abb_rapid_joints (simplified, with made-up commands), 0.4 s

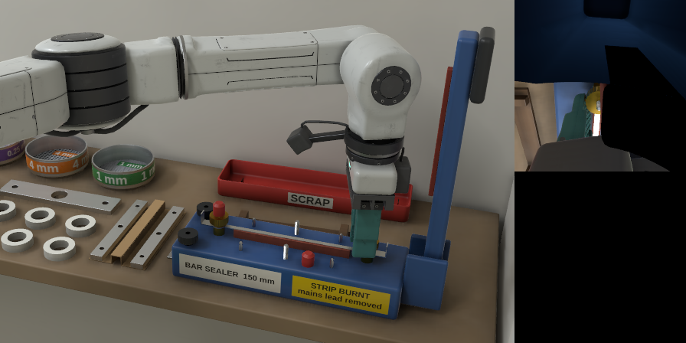R joints 19 82 83 54 -80 -91 13, 736 -480 80, 0 0 -100, -100 -8 0, 24. Torso joints 306. Camera -92 -416 618, 88 8 -48, 10 -99 3
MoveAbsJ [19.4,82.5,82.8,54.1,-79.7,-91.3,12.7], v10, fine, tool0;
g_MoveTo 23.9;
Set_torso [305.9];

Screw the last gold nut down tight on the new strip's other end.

MoveAbsJ [19.8,84.1,85.7,52.3,-82.5,-89.6,67.3], v30, fine, tool0;
g_MoveTo 19.2;
Set_torso [304.3];
